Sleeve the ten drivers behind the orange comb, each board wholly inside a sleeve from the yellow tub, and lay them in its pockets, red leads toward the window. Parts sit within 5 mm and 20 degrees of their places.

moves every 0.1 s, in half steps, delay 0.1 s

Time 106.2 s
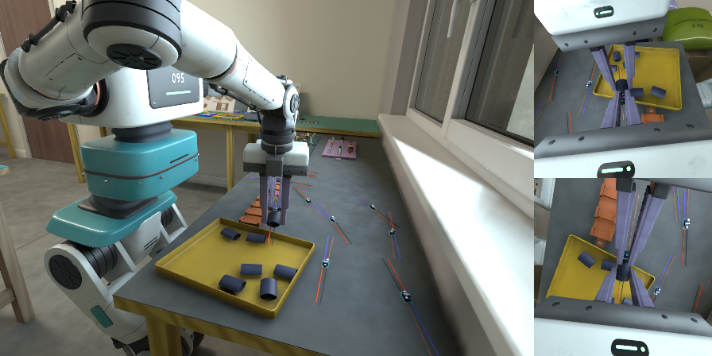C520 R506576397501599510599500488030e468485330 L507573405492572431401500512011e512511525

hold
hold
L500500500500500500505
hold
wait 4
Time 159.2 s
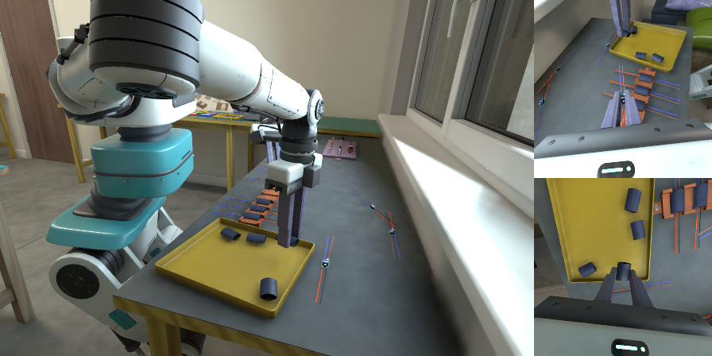C520 R514578382498600502564500577030e477491320 L509570450512572432402500483010e467512562

R507500608508574504500
R506500592508564502500
R505500568506548500500
R504500542504532500500
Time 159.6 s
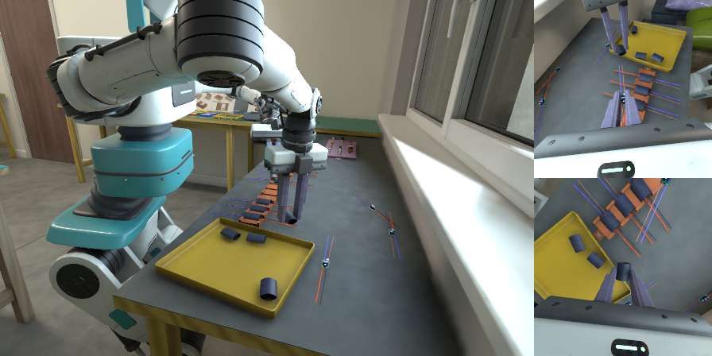C520 R516578406497600508595501532030e489489334 L509570450512572431402499483010e467511562

R501500522504516500500
R502500508502506500500
R502500502
hold
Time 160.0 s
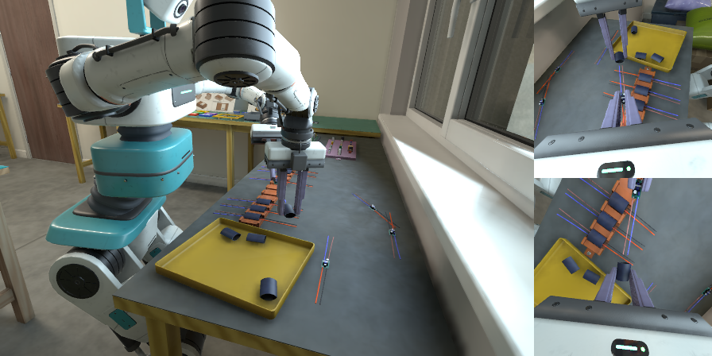C520 R516578412498599510599500517030e491489338 L509570450512572431402500483010e467511562

hold
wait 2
L502500498
R498500504 L502498496
R497498512 L505498488502500498500
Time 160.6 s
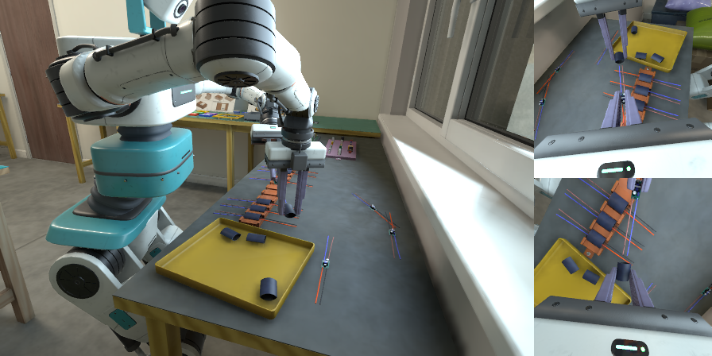C520 R516578412498599510599500517030e491489338 L510570450512572431402499483010e467511562

R497496522 L507500480
R495496532 L507504468
R492496540 L506506460
R492496542 L506506458
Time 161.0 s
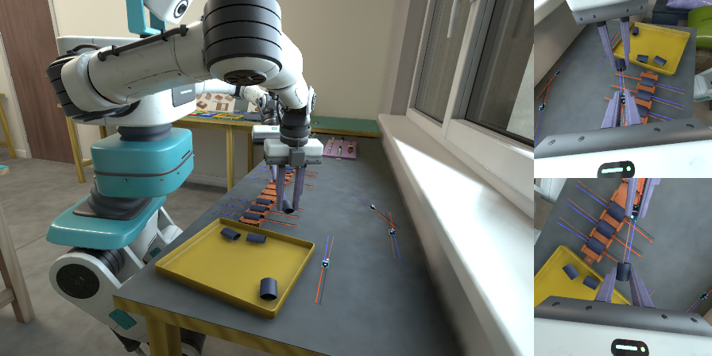C520 R515577417498599510598500517030e493489341 L511570444512572432401500483010e472512559

R494496538 L506506462
R495496528e507492520 L501506472
R497498516e503492514 L501504484e513496489
R500498508 L500502492
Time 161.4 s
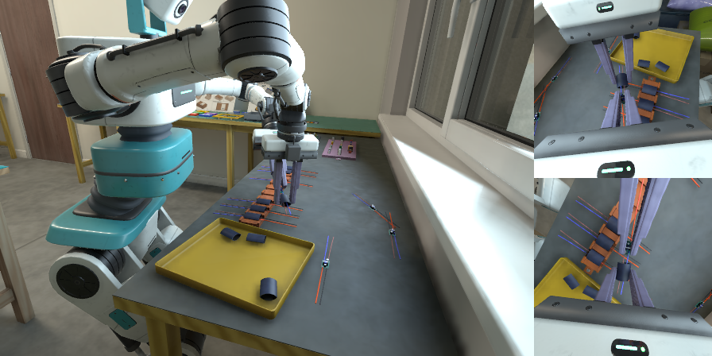C520 R514576425498599510598500517030e496488348 L512572437512572432402500483010e479513553

R500500504
hold
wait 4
L500502498
L502502494
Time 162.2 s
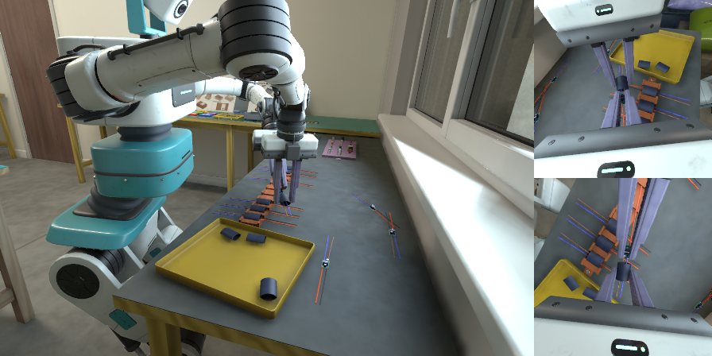C520 R514576425498599510598500517030e496487349 L512572436512572432402500483010e479512553

L503504486
L503504480
L501504484
L502502490
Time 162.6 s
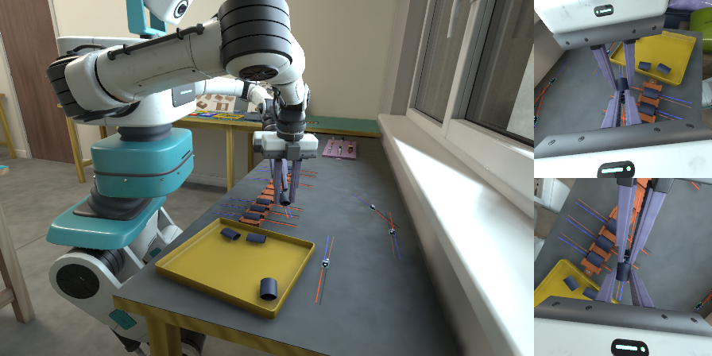C520 R514576425498599510598500517030e496487349 L512572434512572432402500483010e482513550

hold
L500500498
hold
hold
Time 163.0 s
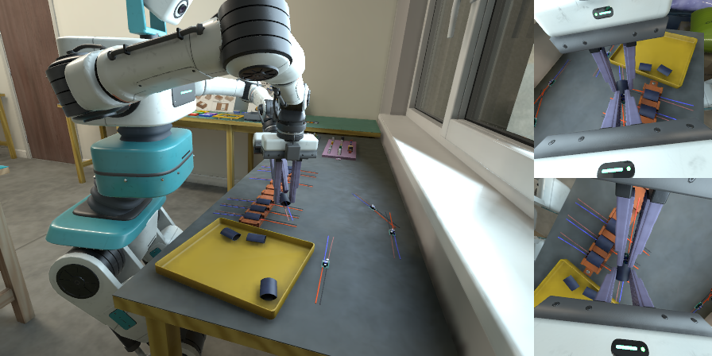C520 R514576425498599510598500517030e496487349 L512573432512572432402500483010e483514549

L500500500500500500506
hold
hold
hold
L500500506
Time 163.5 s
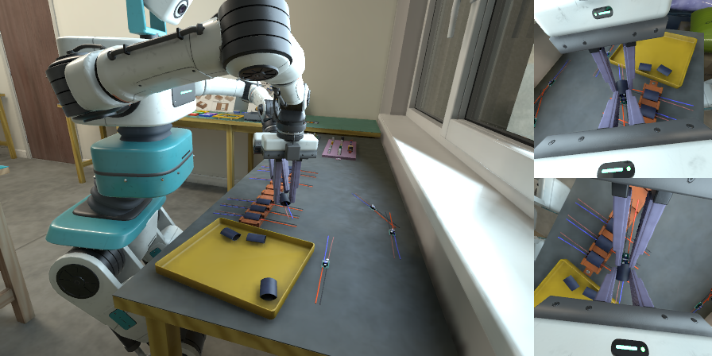C520 R514576425498599510598500517030e496487349 L512573432512572432402500483016e483514549

L497500514
L495504526
L492510536
L492514536
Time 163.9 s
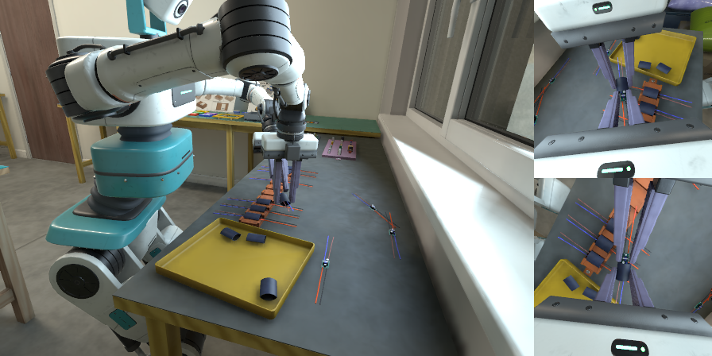C520 R514576425498599510598500517030e496487349 L512573435512572432402500483016e480514552

L497512522
L500508508
L500504502
hold
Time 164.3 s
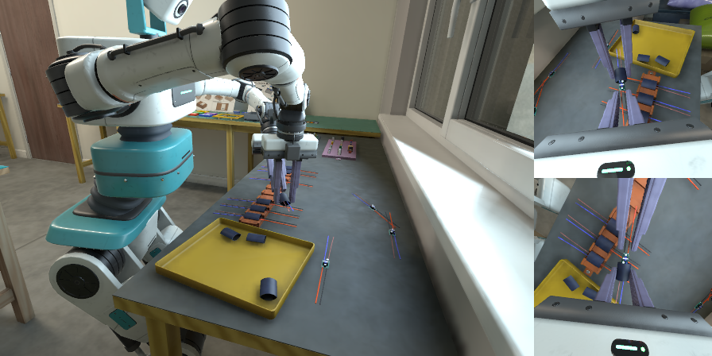C520 R514576425498599510598500517030e496487349 L511575440512572432402500483016e476514555

L500500500500500500491
L500500500
hold
hold
hold
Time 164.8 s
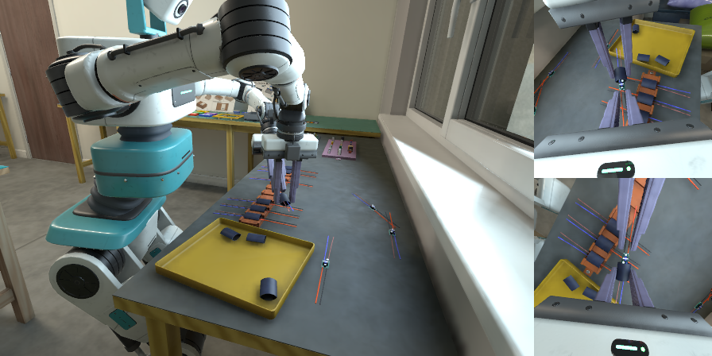C520 R514576425498599510598500517030e496487349 L511576441512572432402500483005e476514556

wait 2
L500498498
L500496492
L503494482
L505494476
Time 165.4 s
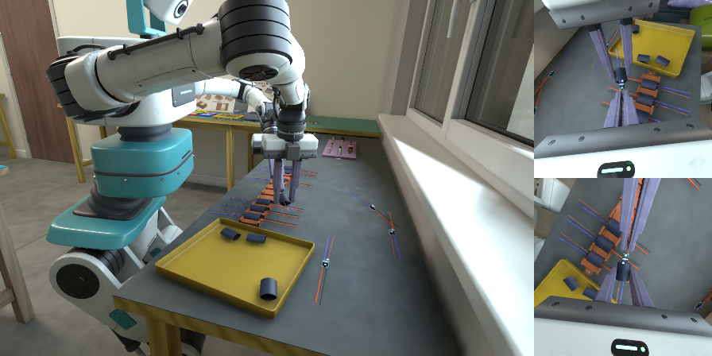C520 R514576425498599510598500517030e496487349 L511575440512572432402500483005e477514555

L505496474
L505498476
L503500484
L500500494500500500512
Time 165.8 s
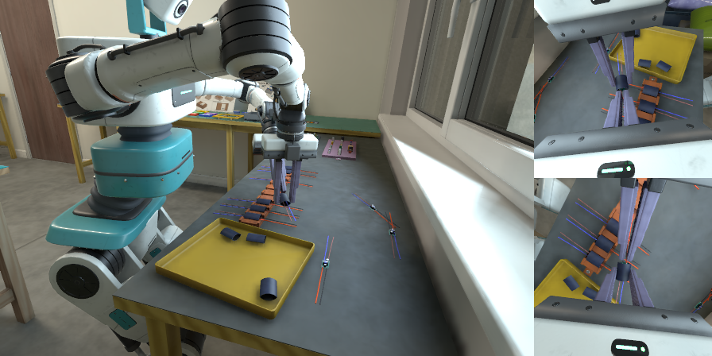C520 R514576425498599510598500517030e496487349 L512574435512572432402500483005e481515551

hold
L500500500
hold
hold
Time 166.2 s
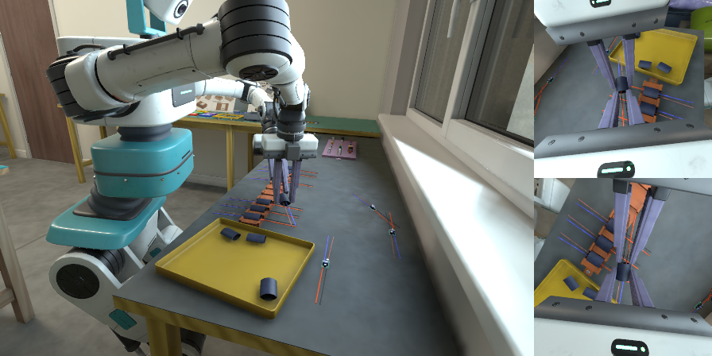C520 R514576425498599510598500517030e496487349 L512574434512572432402500483017e481515550

hold
L500490506
L497478516e489484512
R500500502500504500500 L495466532e477474525
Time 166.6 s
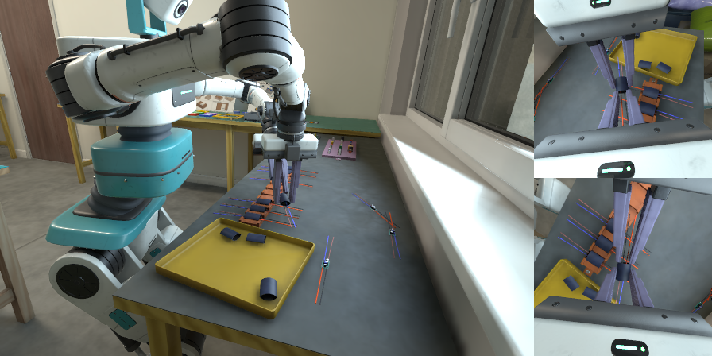C520 R514576425498599510598500517030e496487349 L512574434512572432402500483017e481514551

R498500508500512500500 L494464544
R493500520498530500500 L506476544
R491498532496548500500 L524492535498498500500
R488500543496566500500 L559500527496496500500
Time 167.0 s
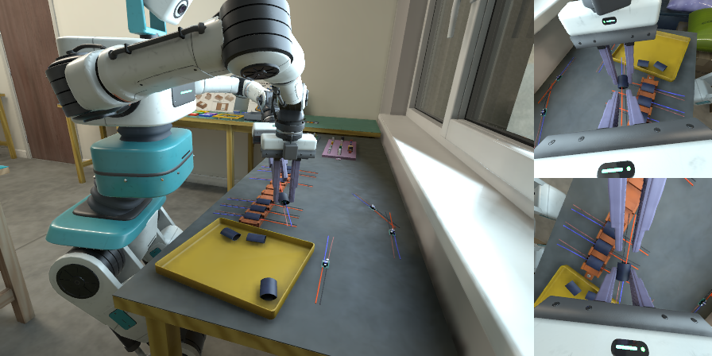C520 R513576427499599510600500506030e497487351 L512567442512572432402501482017e475510557

R486500551496580500500 L591500518496494500500
R486500553496586500500 L616500513496492500500
R486500553498586502500e505478572 L630500514494492500506
R483500555498586504500 L635502516494492498500
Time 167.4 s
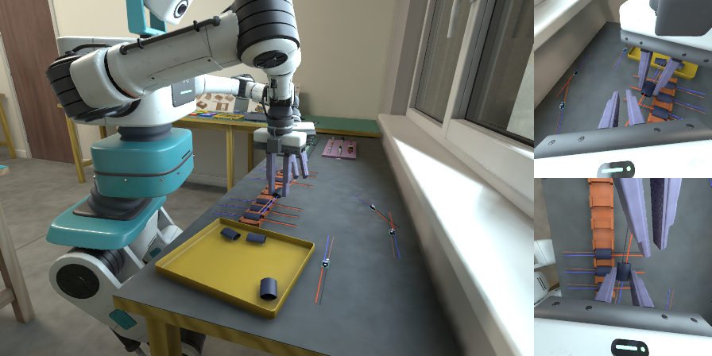C520 R510576438504600506587500451030e499483364 L530567447515570431402500478017e477512555

R483500555498588504500 L635502516494490498500
R483502555498588504500 L633502516494490498500
R484502553500586504500 L627506516496490496500
R486510551500580502500 L612522513496490496500
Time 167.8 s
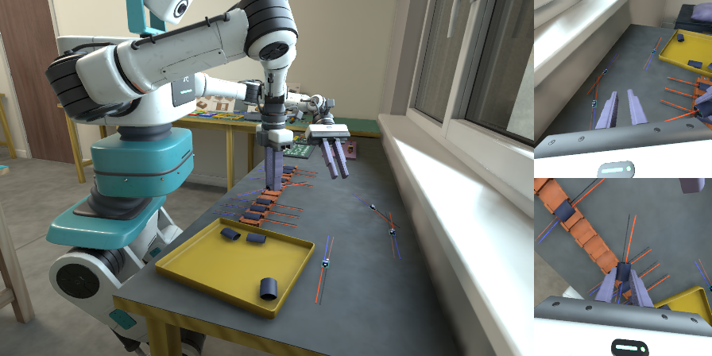C520 R506576450503600501539500408030e499480380 L560567451520567428404499473023e486517544

R488518545500572502500 L594542510498492498500
R488526538502558504500 L566556509498494498500
R493530528502544502500 L540560504
R495526516500528500500 L522550503
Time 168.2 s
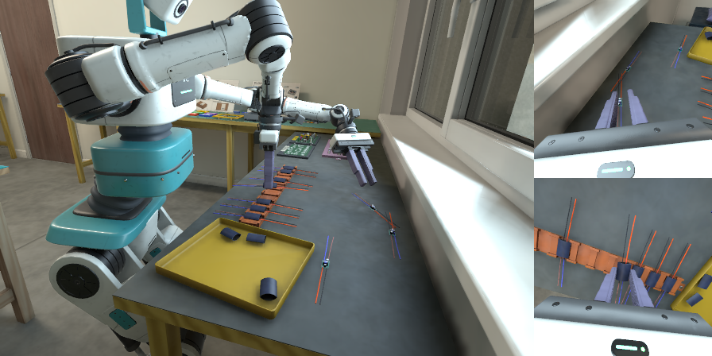C520 R503580460501600500486500401030e498481392 L580575453524564427405499468023e494523530

R496520508500514500500 L510532500
R498512502 L502516500
hold
R500502500
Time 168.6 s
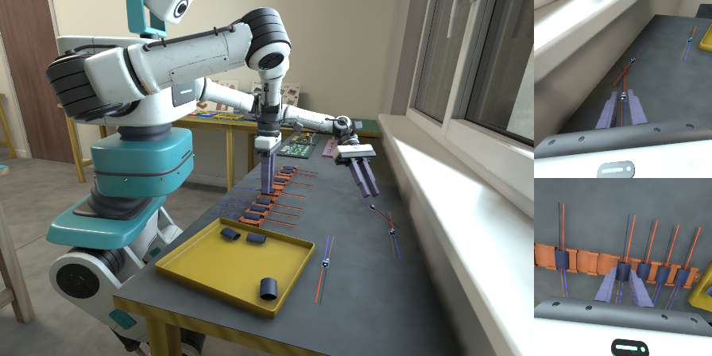C520 R503585462500600500473500404030e498483396 L582582453525564427405500468023e495527525

L500500500500498500500
hold
hold
hold
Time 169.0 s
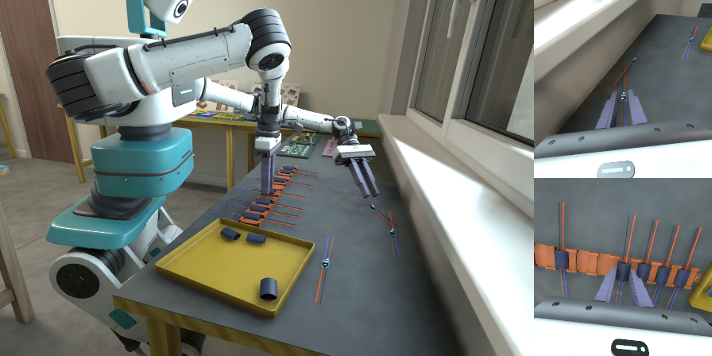C520 R503585462500600500473500404030e498484396 L582583453525564428406500467023e495527525

R500502500 L502504496
R500504500 L504508490
R502510498 L505516482
R502516498 L507524480
R500516498 L507524484500502500500
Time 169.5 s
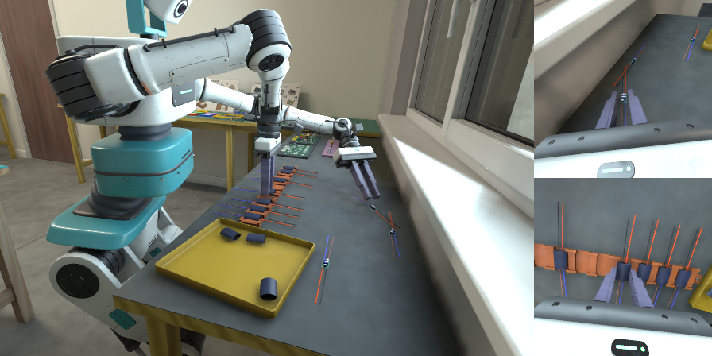C520 R503586462500600500473500404030e498484396 L583584451525564428406500467023e496528523

R500512498500502500500 L504518492
R500506500 L500510498
hold
hold
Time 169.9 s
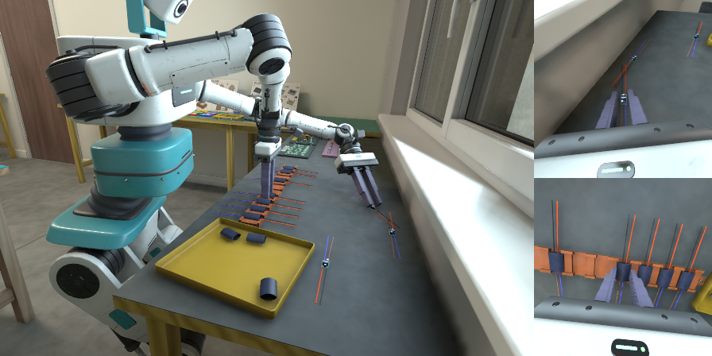C520 R503589462500600500472500404030e498486396 L584588449525564427405500468023e497530518

hold
R500500500500500500506 L500500500500500500486
hold
hold
hold
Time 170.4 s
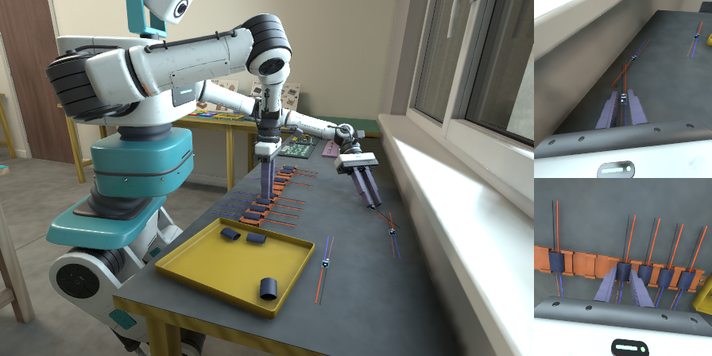C520 R503589462500600500472500404036e498486396 L584588449525564427405500468019e496530518

hold
hold
L500500500500500500497
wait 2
R500494500 L500494500
R500486500 L496488500
R500474498500498500500e494478496 L484484497
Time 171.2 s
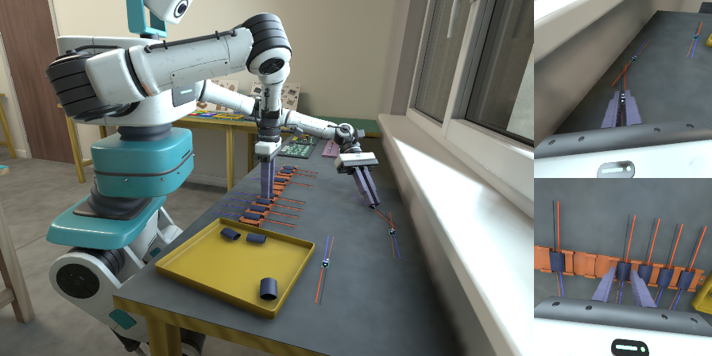C520 R503588462500600500472500404036e498485396 L584588449525564427405500468011e496530519

R500468494500496500500 L472488497e488488543
R499472476500490500500 L464492494e484490547
R500480454500478500500 L462494494500500500500
R502490420500460500500 L472486495
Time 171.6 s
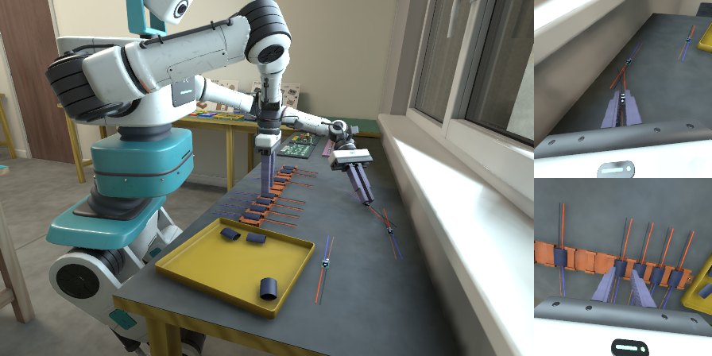C520 R503582458500600500478500402036e497481393 L577585448525564427405500467011e494528527

R503496392500446502500 L484470497
R502500374500438502500 L492452498
R502500366498434500500 L492440500
R500500364498432500500 L474444501502502500500
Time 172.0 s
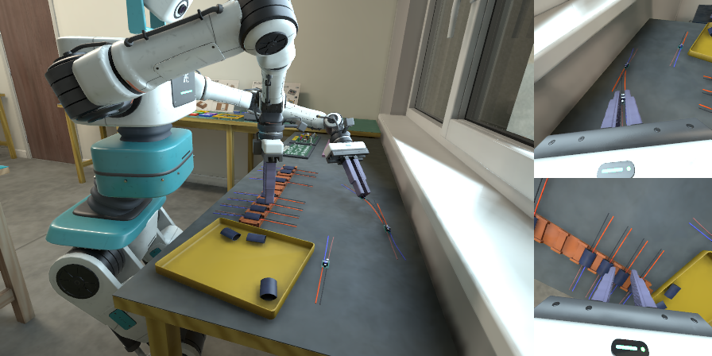C520 R503581434500600501520501402036e498478371 L574577448525564428406500467011e492524532

R500500364498432500500e464500372 L452460502502504500500
R500502362498432500500e450502374 L420478502504506502500
R502502362498432500500e438510377 L390492505504508502500
R502502364498432502500e426534372 L372498504504510502500
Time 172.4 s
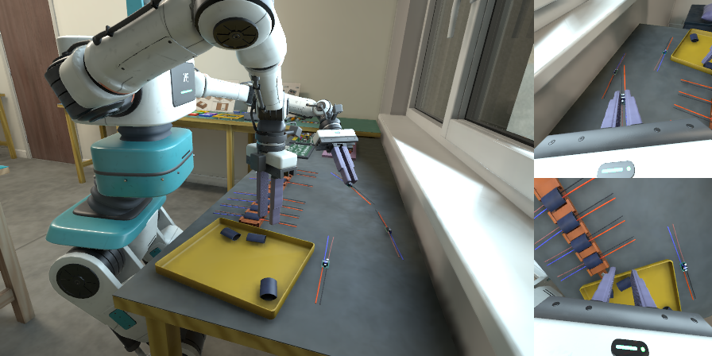C520 R503581404501600501566500425036e490478342 L561570448523566429405500470011e488518541

R502502364498432502500e413552378 L366498504506512502500
R502506364498434500500e401560389 L366500504506512502500
R502508370498436500500e400560411 L368502504506510502500
R501508386496444500500e411550436 L382502503506510504500
